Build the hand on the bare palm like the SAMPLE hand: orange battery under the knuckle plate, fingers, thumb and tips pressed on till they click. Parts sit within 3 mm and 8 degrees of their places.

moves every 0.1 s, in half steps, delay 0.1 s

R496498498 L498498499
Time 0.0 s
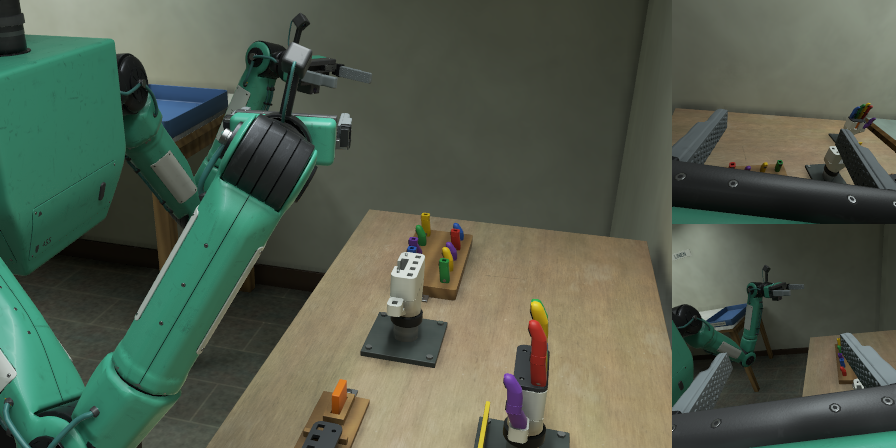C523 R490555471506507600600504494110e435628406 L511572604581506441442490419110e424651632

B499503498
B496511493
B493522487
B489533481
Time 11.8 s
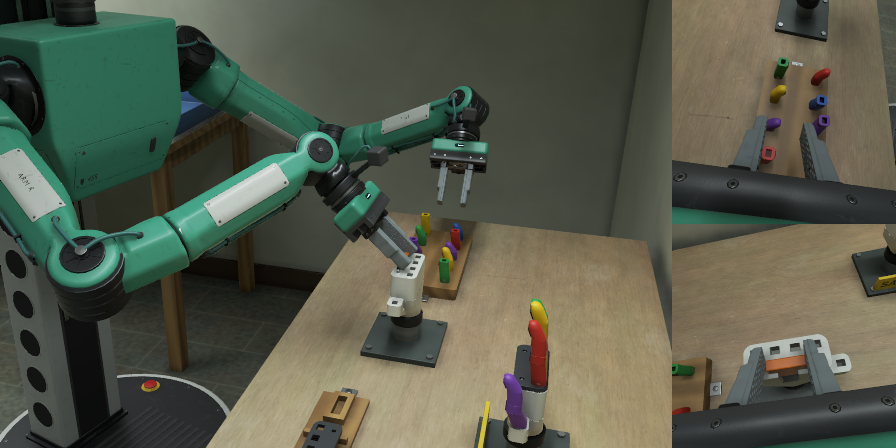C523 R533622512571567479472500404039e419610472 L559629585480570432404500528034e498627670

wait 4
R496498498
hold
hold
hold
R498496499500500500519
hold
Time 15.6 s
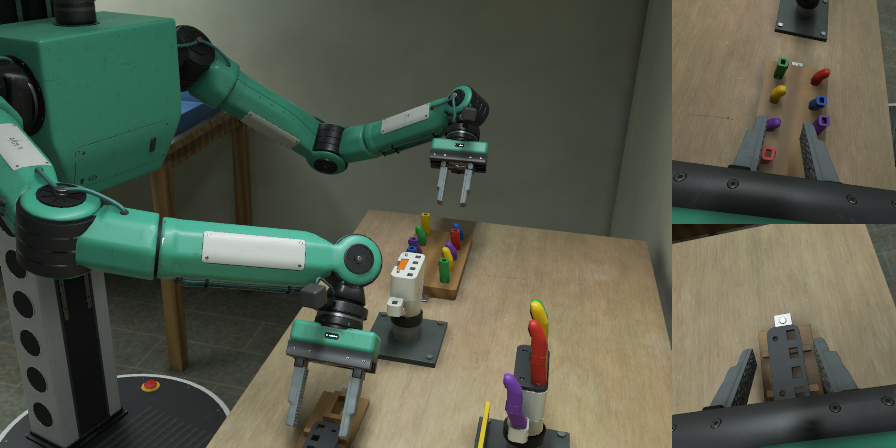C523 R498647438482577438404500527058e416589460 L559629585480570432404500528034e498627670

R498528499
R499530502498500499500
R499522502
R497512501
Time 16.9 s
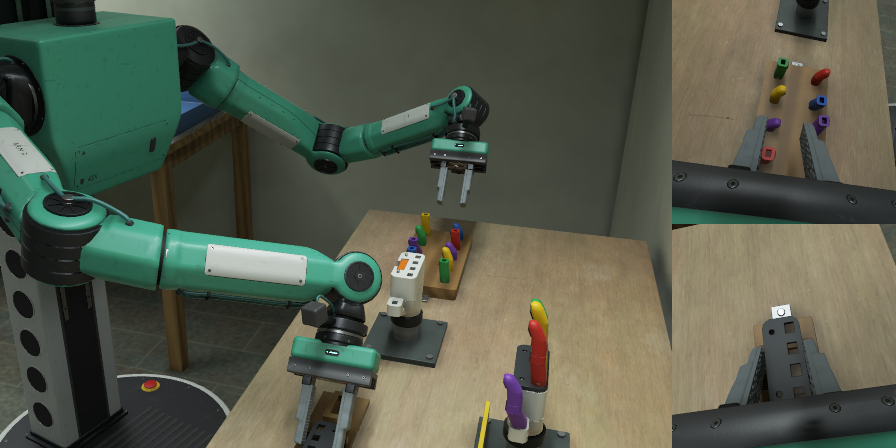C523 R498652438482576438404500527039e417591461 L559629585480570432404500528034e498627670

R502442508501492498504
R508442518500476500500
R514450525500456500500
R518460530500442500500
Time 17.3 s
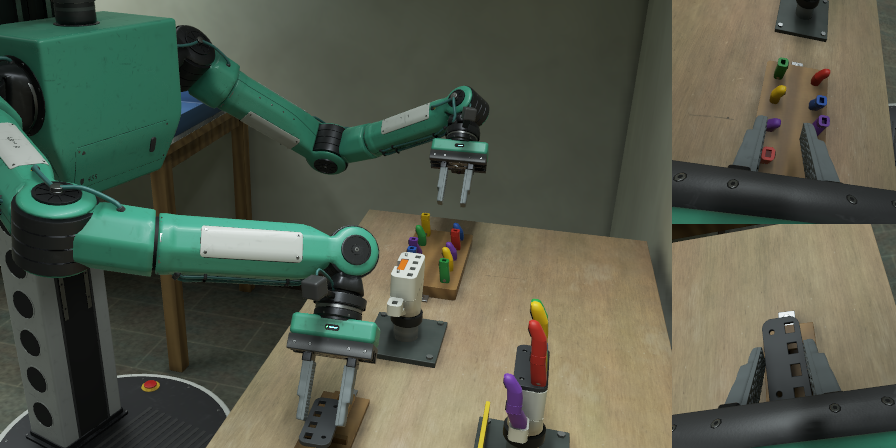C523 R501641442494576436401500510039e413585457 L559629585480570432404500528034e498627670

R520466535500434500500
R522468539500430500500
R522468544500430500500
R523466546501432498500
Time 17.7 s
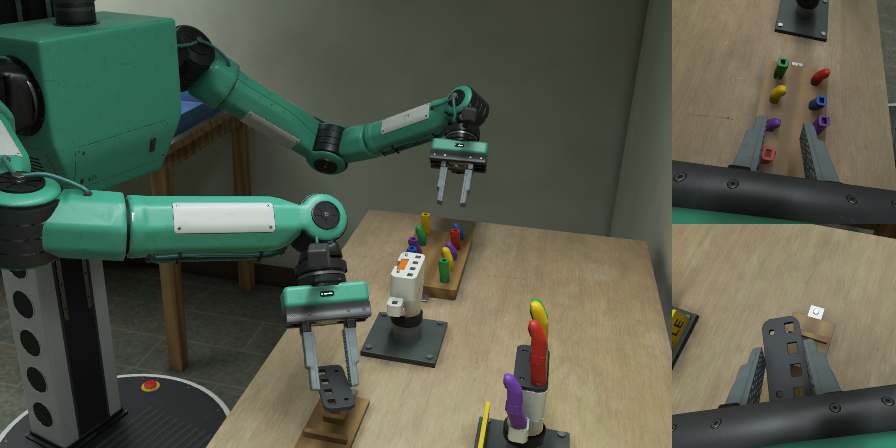C523 R505635449522576439406500466039e404580451 L559629585480570432404500528034e498627670

R523468546503432499500e466480479
R523470546500430500500e465482481
R522472548500430500500e470482484
R522476548503430499500
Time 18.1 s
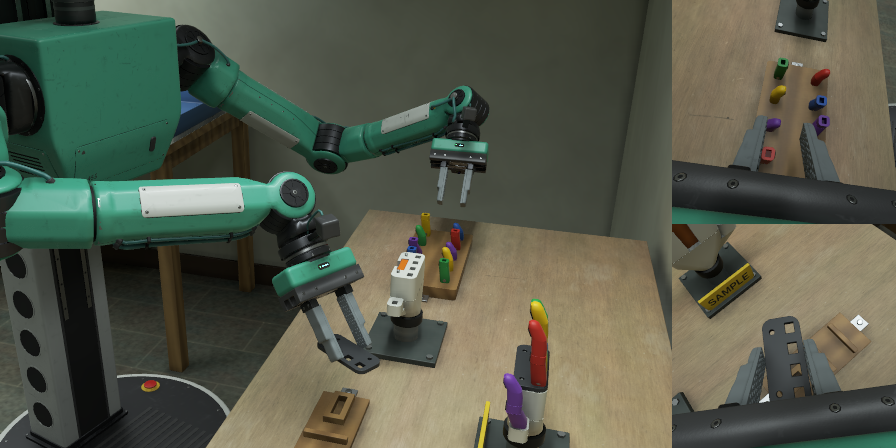C523 R510628459549576457435499424039e397576446 L559629585480570432404500528034e497626670

R522476548503432499500
R520474547501432498500
R519478549501430498500
R519480549501430498500
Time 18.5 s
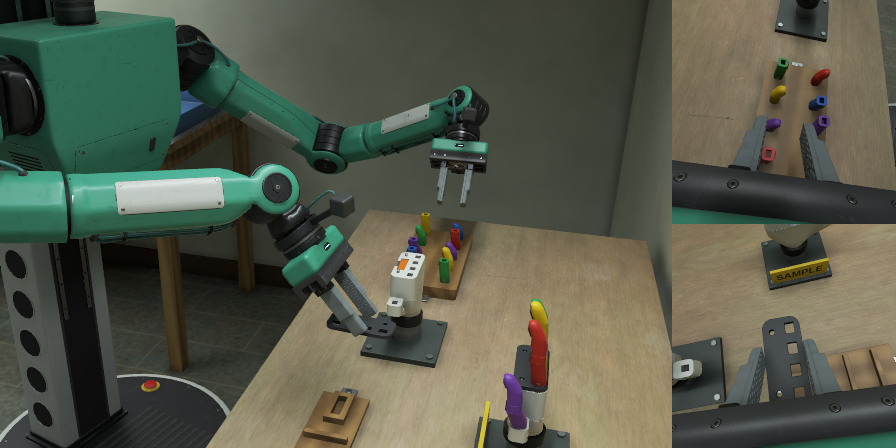C523 R515624470564576487481500402039e392574444 L559629585480570432404500528034e498627670

R518480548500430500500
R516482547500430500500
R514482546501430498500
R512486545501430498500
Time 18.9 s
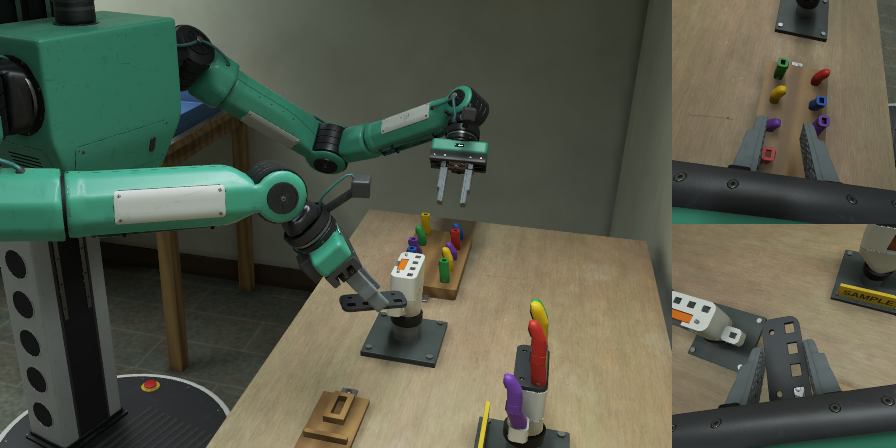C523 R519620480561576521532500405039e395576446 L559629585480570432404500528034e498627670

R515488549500430500500
R521490559500430500500
R525490563501430498500
R525494563501430498500
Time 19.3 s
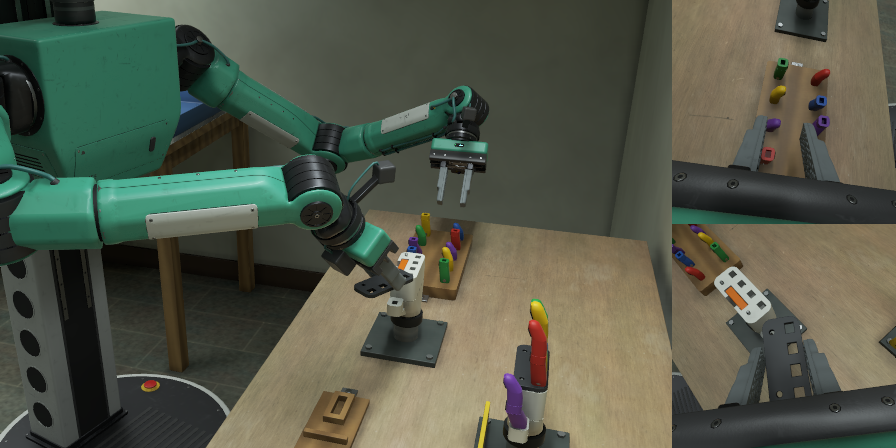C523 R524618491543576549575500433039e409581454 L559629585480570432404500528034e498627670

R523498555500438500500
R517498541498452499500
R509498525498468499500
hold
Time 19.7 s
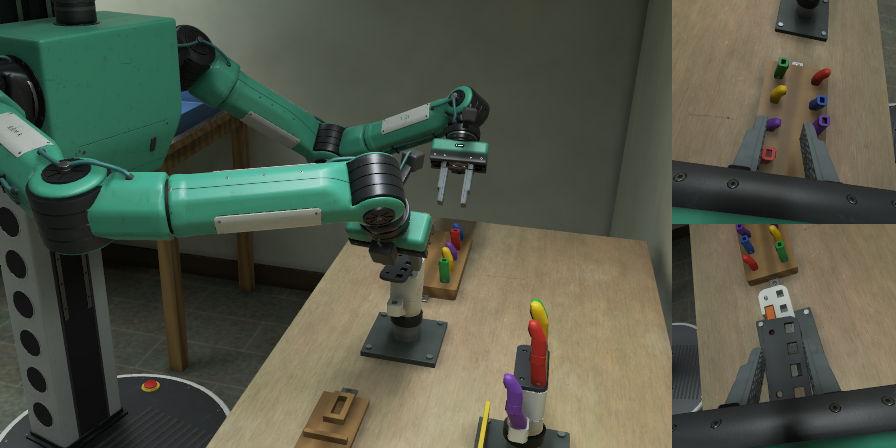C523 R529618501520576562595500469039e425581466 L559629585480570432404500528034e498627670

R497498501
hold
hold
R503500524
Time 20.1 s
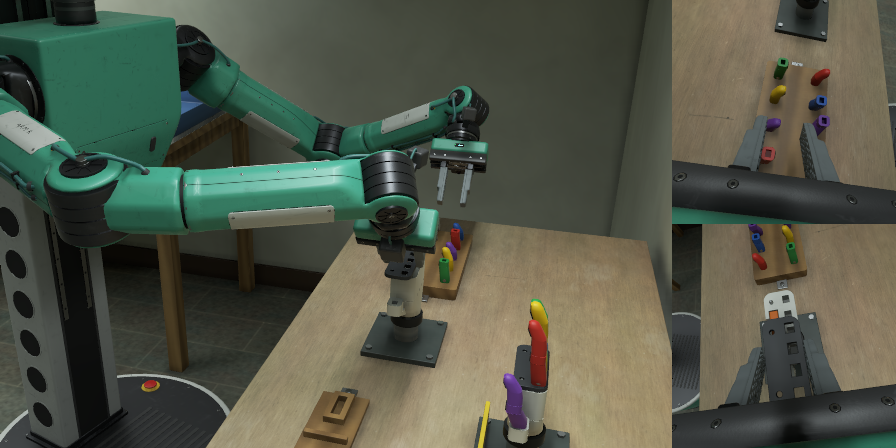C523 R529618502518576562596500472039e425581467 L559629585480570432404500528034e498627670

R510502549501500498500
R512508554
R510512546
R506510528
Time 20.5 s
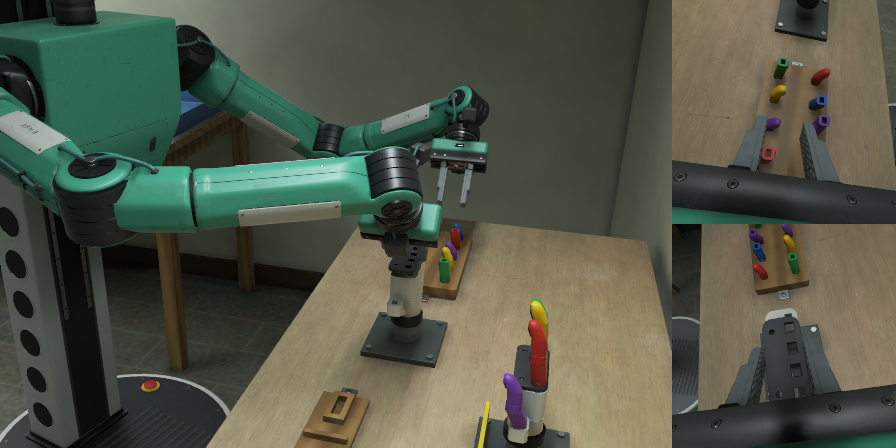C523 R532619511518576562596500472039e428582470 L559629586480570432404500528034e498627670

R499506511
R497506501
R497508501
R497510501
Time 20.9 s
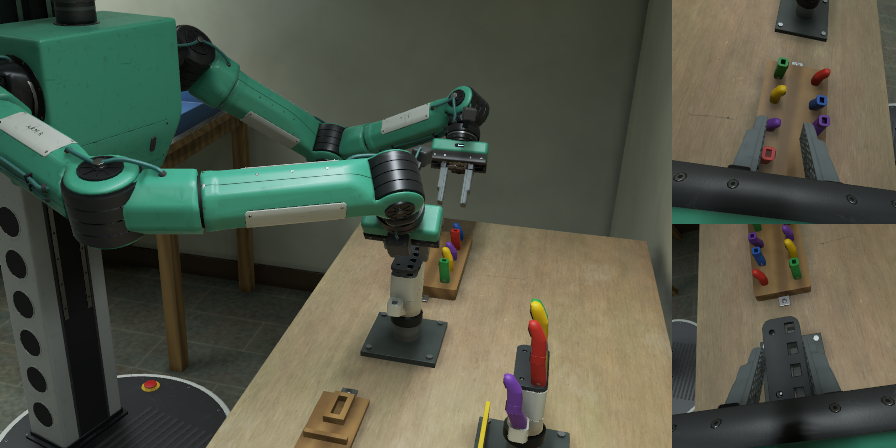C523 R532622514518576562596500472039e429583470 L559629585480570432404500528034e498627670

R497508501
R496504498
hold
hold
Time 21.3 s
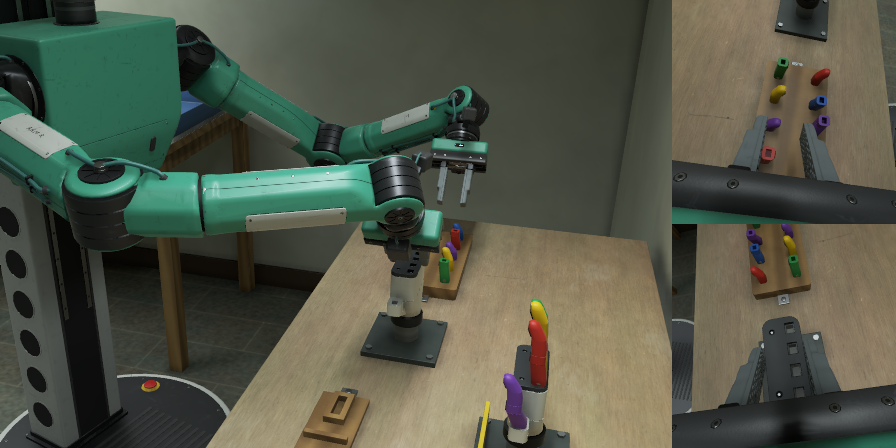C523 R532623514519576562596499472039e429584471 L559629585480570432404500528034e498627670

R496500500500500500519 L508522506
R496498500 L518546514
R498482499 L513560514
R495462497500502500500 L507558508
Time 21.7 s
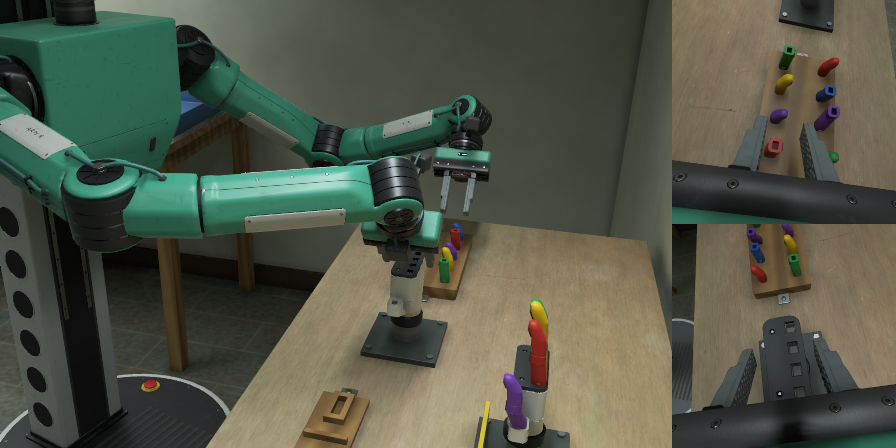C523 R532622513518576562596499472058e429583470 L562637588480570432404500528034e496628671

R480452482500510500500e482472474 L501546503
R463454462501520498500e455476449 L497532501
R448466440501530498500 L496514498
R436480429501536498500
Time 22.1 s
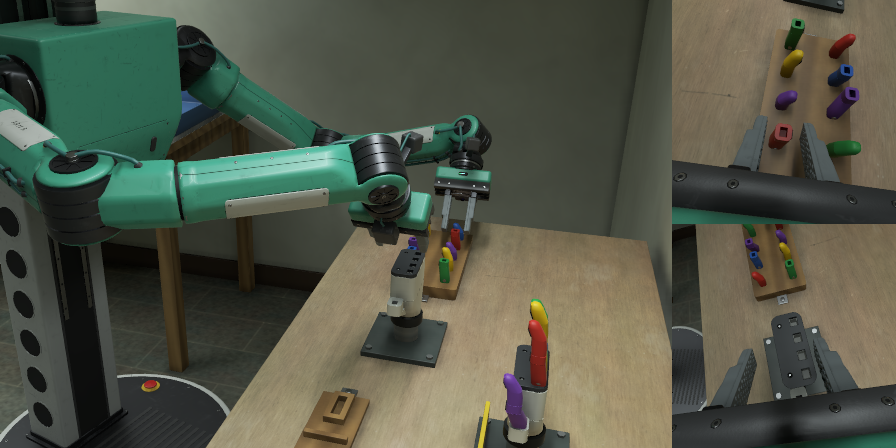C523 R526613506527576559591499459058e418579460 L562645588480570432404500528034e495630671

R433484426504538497500
R433484426504538497500
R433486426503538499500
R431486425503540499500
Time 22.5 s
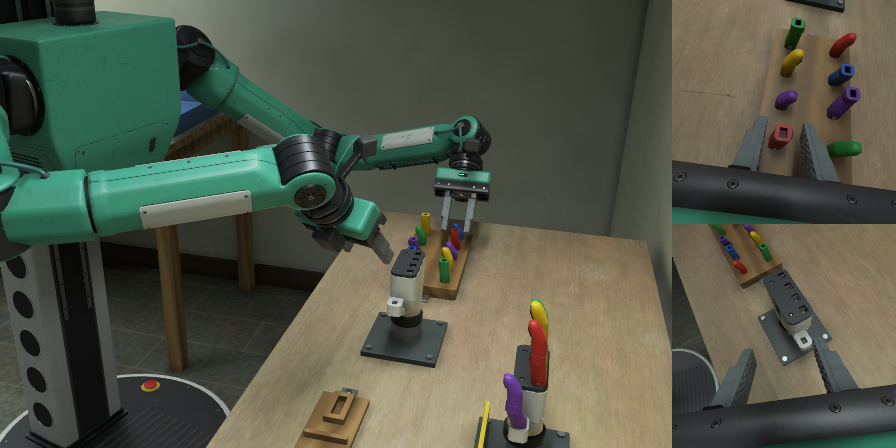C523 R512611490545574550576498435058e395578446 L562645588480570432404500528034e495630671

R431486425504540497500
R431486425502538496500
R431486425501538498500
R431486425503538499500
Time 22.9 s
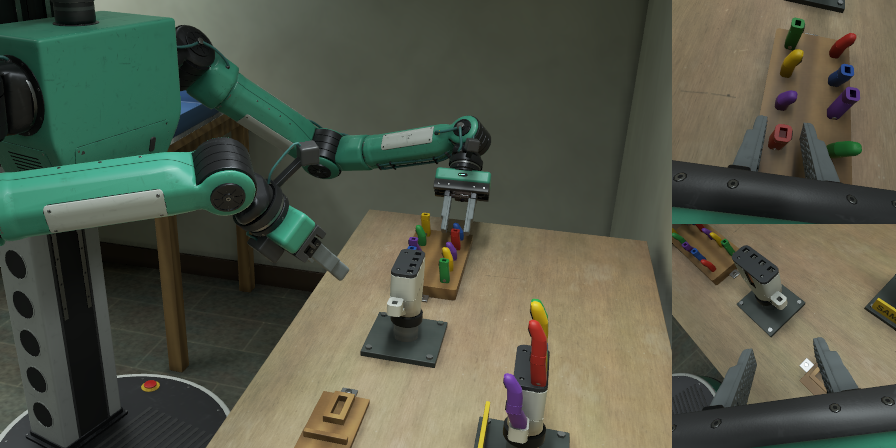C523 R497608474559572536553498415058e372575439 L562645588480570432404500528034e495630671

R431486425503538499500e411484489
R434488428501538498500e415482493
R445488441501530498500
R461492459502522501500
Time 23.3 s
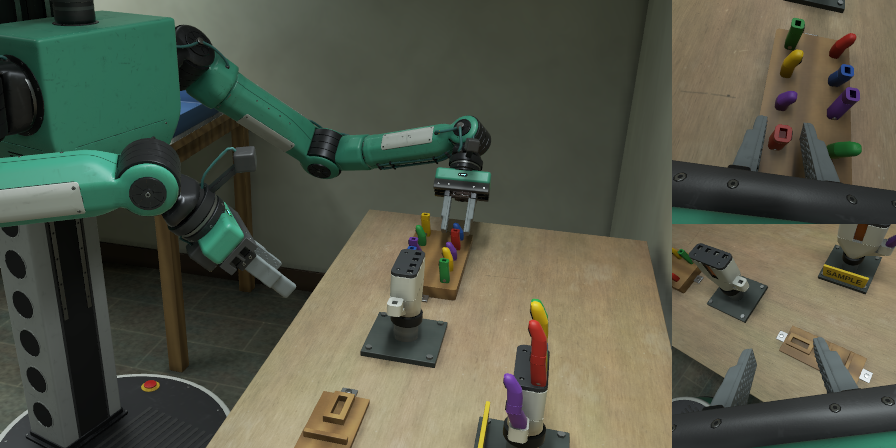C523 R484605459568571520529500404058e353572437 L562645588480570432404500528034e495630671

R480494478500512500500
hold
hold
hold
hold
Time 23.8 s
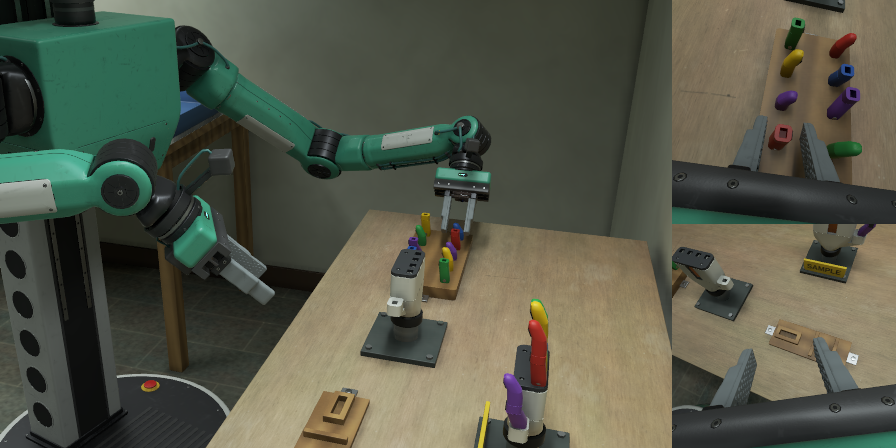C523 R481605456569571517524500403058e350572437 L562645588480570432404500528034e495630671

L497498501
R499498502
hold
hold
L497498501500502500466
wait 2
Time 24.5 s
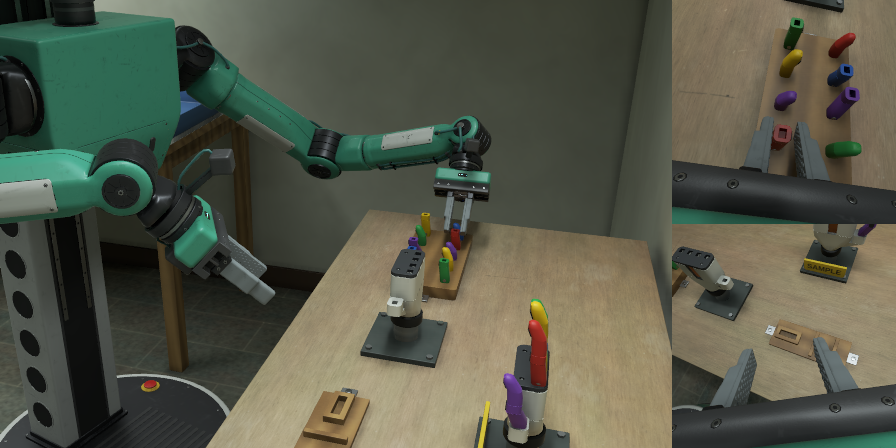C523 R481605456569571517524500403058e350572437 L562645588480570432404500528017e495630671

hold
L499494502
L499478502
R499498502 L499456502e511488492
L498428499e517480489
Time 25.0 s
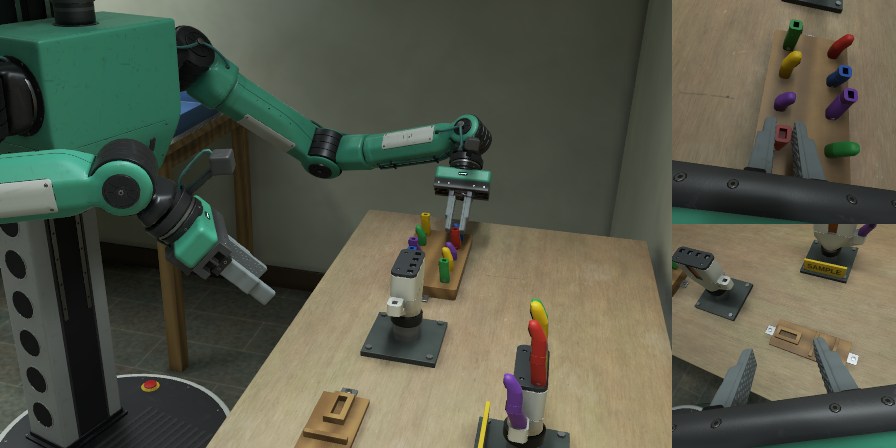C523 R482605456569571517524500403058e350572437 L562641588480570432404500528017e496629670

L497408494e524470488
L491402479e528468481
L481410458e527474467
L472430433500500500500e523484453
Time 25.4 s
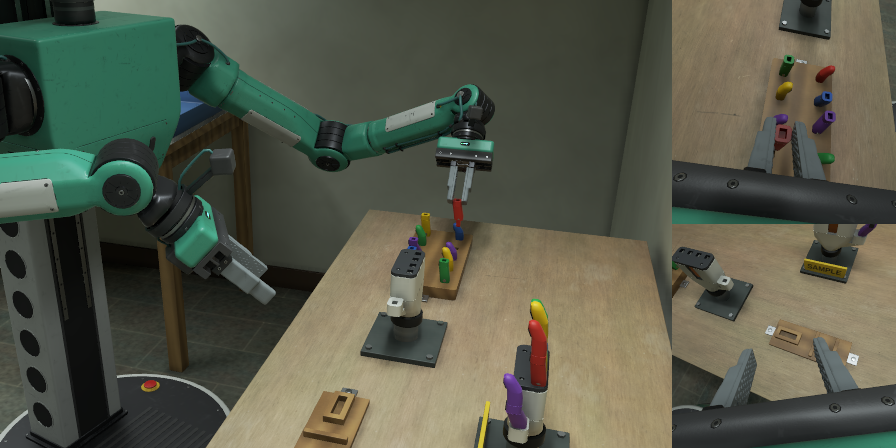C523 R482605456569571517524500403058e351572437 L561624585480571432404500528017e501623667

L465450413e517494443
L460466404e513498437
L459472403e510498435
L459474403e509496432
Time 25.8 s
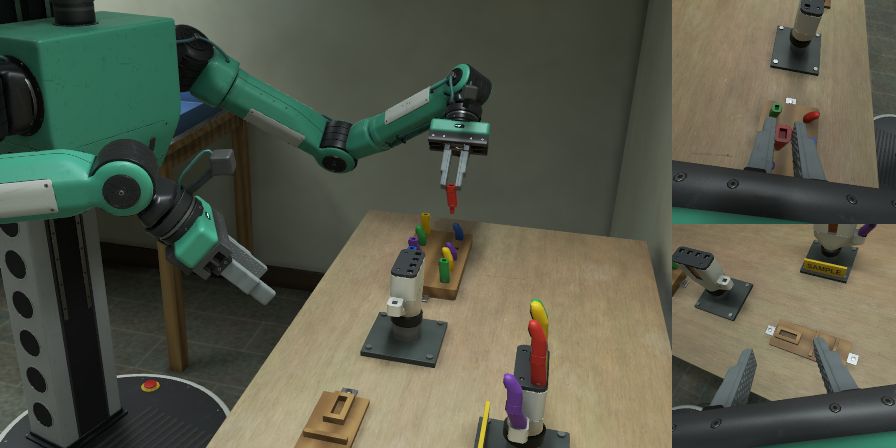C523 R482605456569571517524500403058e351572437 L552613563480571432404500528017e504622654

L459474403e508494430
L459474403e509490428
L460474404e506488426
L461476402e502488424
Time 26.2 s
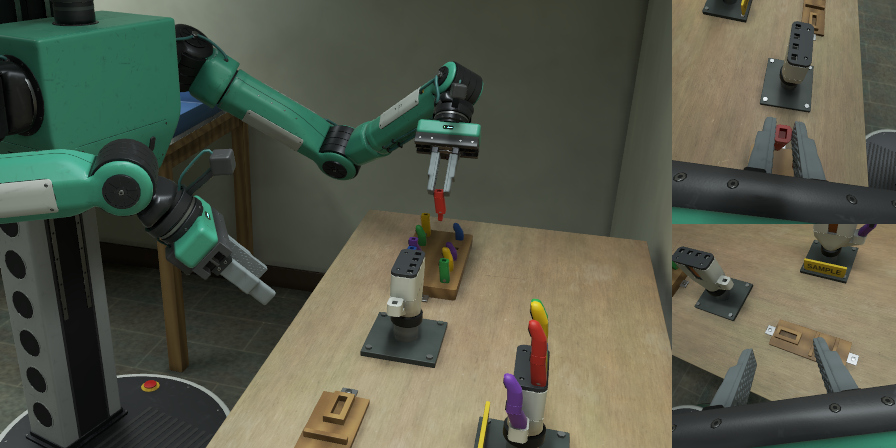C523 R481605456569571517524500403058e351572437 L544608544480571432404500529017e505620639

R498498504 L461480402e500484423
L463488403e498484424
L467492405e494484426
L474498421e493486437
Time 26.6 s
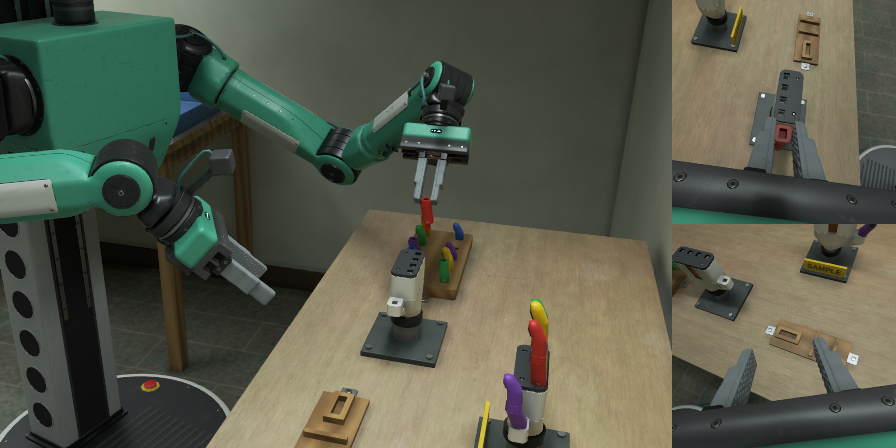C523 R481605456569571517524500403058e350572437 L536605523480571432404500529017e505617623

L483500443e493490453
L490500472
hold
hold
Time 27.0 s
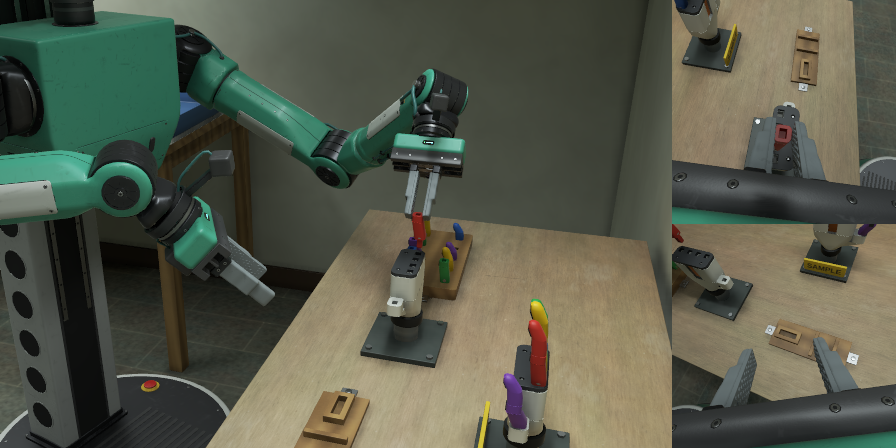C523 R481605456569571517524500403058e350572437 L533606512480571432404500528017e504616617

hold
hold
hold
L500498504
hold
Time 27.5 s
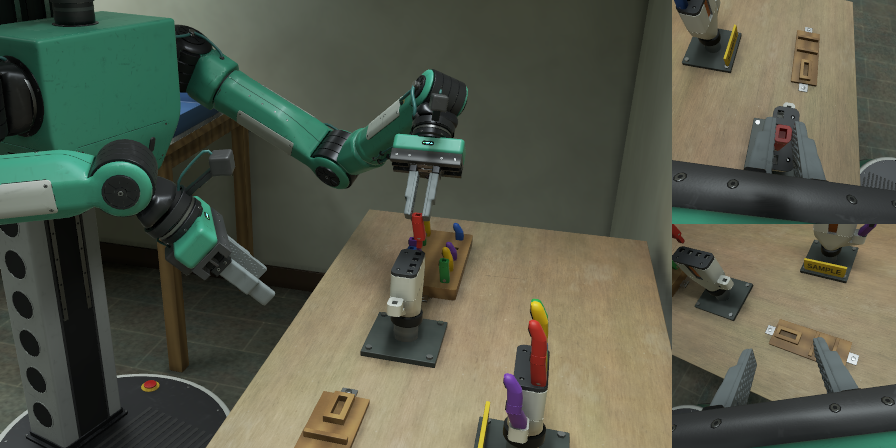C523 R481605456569571517524500403058e350572437 L533606512480571432404500528017e504616618

L500498504
hold
hold
L489500478
L482504454
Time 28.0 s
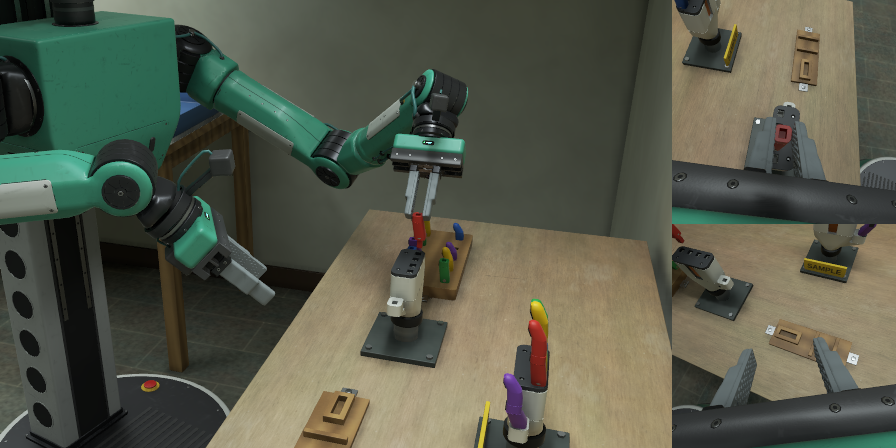C523 R481605456569571517524500403058e350572437 L533606511480570432404500528017e503616616

L479508446
L481512456
L488512476
L496510491
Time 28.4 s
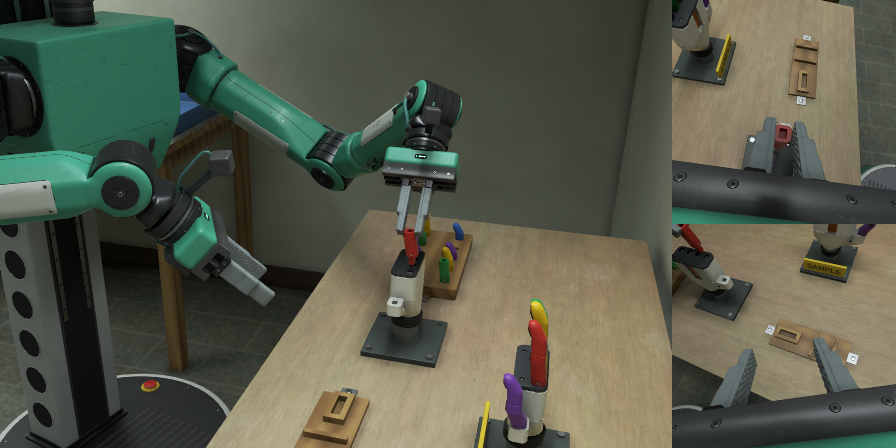C523 R481605456569571517524500403058e350572437 L529608501480571432404500528017e502615610

L499510502
L498512504
L499512502
L499512502
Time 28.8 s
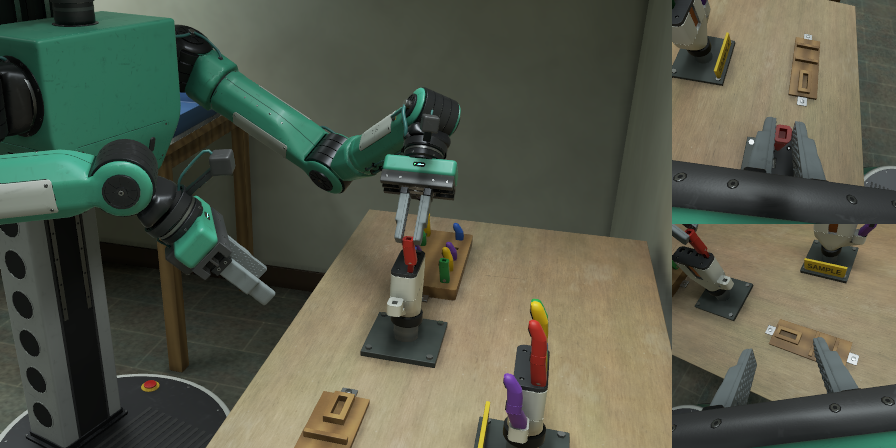C523 R481605456569571517524500403058e350572437 L529611500480571432404500528017e501616611

L500508504
L500502504
hold
hold
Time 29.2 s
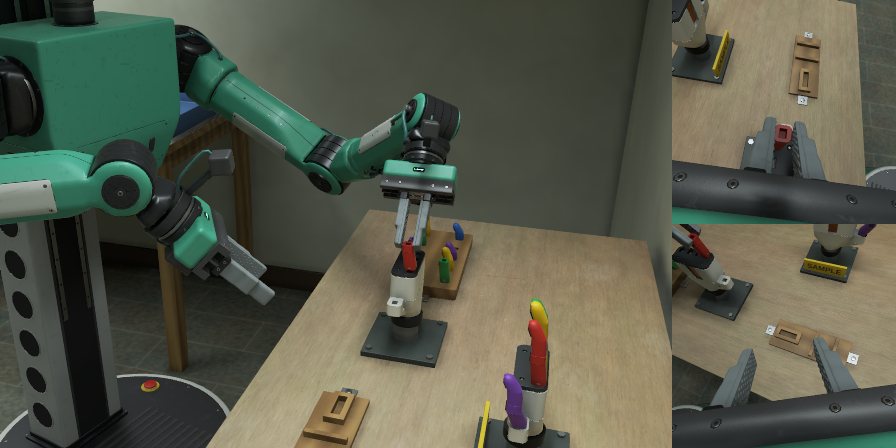C523 R481605456569571517524500403058e350572437 L529613500480570432404500528017e501617611

L500506504
L500516504
L500520504e490512497
L499522502
L499526502
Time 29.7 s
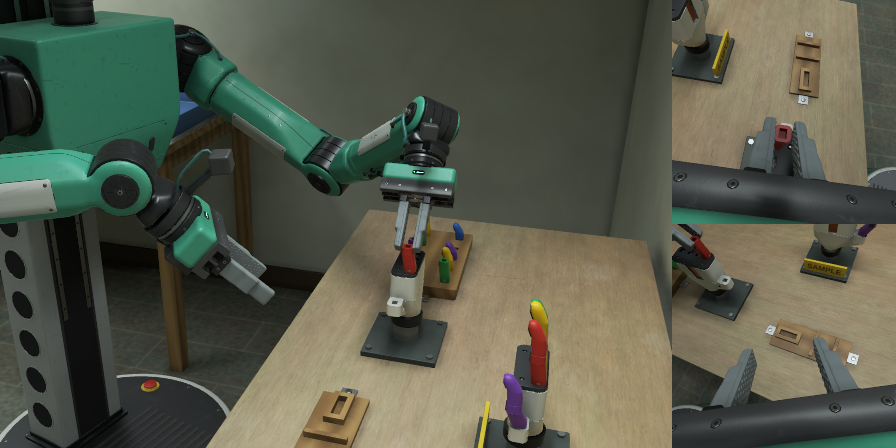C523 R481605456569570517524500403058e350571437 L529614501480569431404501528017e500618611

L501530503
hold
hold
L501524503
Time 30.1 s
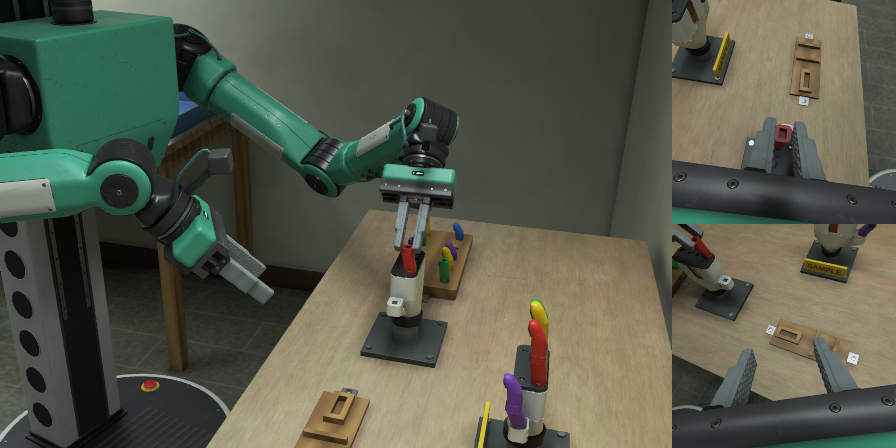C523 R481605456569570517524500403058e351572437 L529614501480569430404501528017e500619611

L501514503
L501504503
L498496504
L498494504
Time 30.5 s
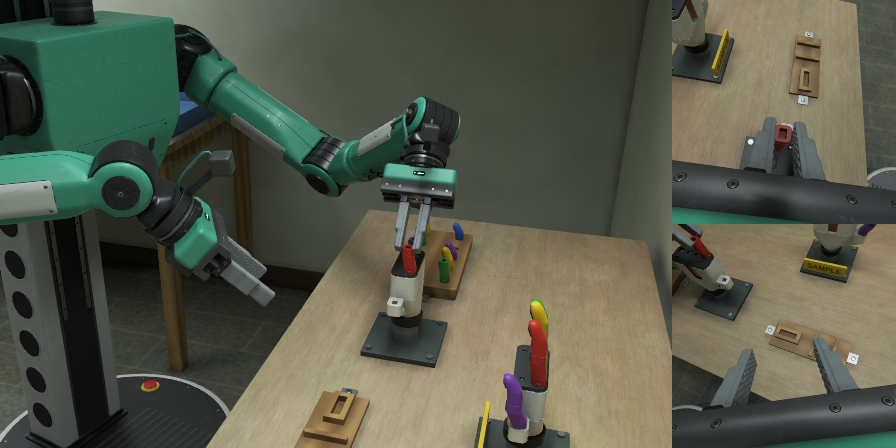C523 R481605456569571517524500403058e351572437 L529614500479570432404500528017e500618611

hold
L500492504
hold
L498498504
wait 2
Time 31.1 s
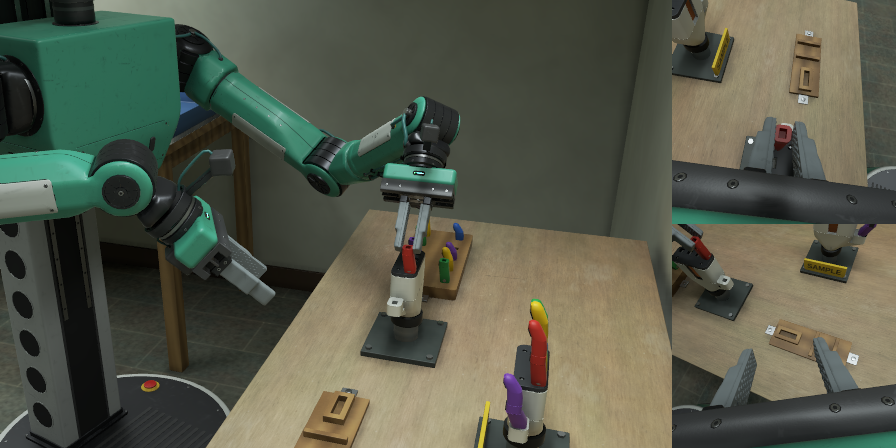C523 R481605456569571517524500403058e350571437 L529614500480570432404500528017e500618611

L498498504500500500500
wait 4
L498498504500500500517
hold
hold
hold
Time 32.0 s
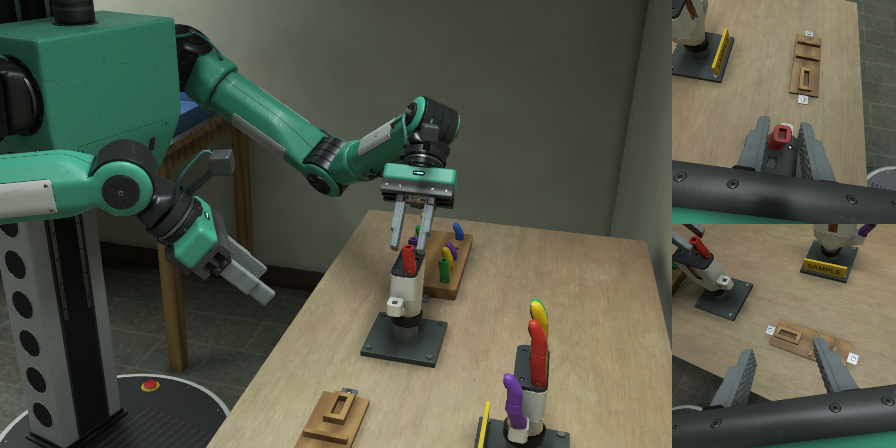C523 R481605456569571517524500403058e350572437 L529614500480570432404500528034e500618611

hold
L503488511
L506470523
L513458548
L520460574
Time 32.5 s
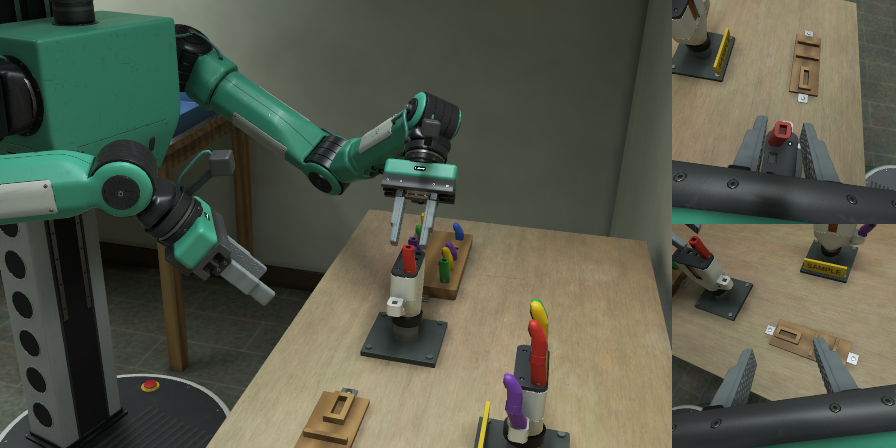C523 R481605456569571517524500403058e350572437 L530610503480570432404500528034e502616614

L526474596
L526490604e510514566
L525506606500500500500e504522570
L521520604e499526574
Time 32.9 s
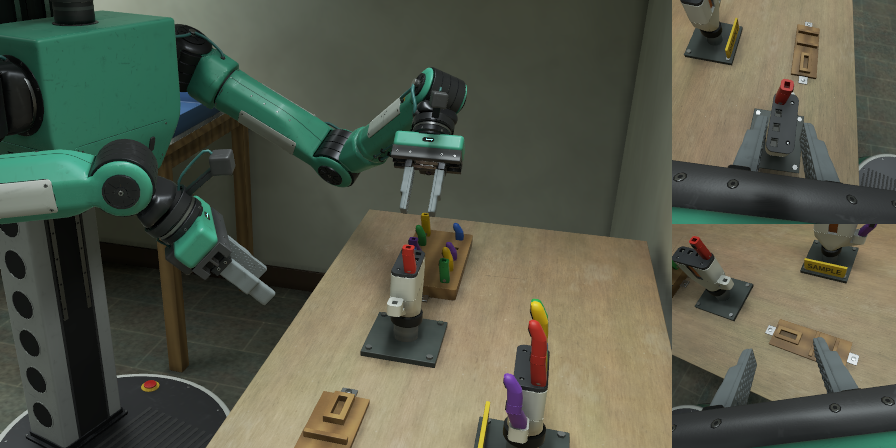C523 R481605456569570517524500403058e350571437 L535606524480570432404500528034e505619629

L517528604e494526579
L515532603e490526578
L513536602503500499500e485524578
L513538602e483522579
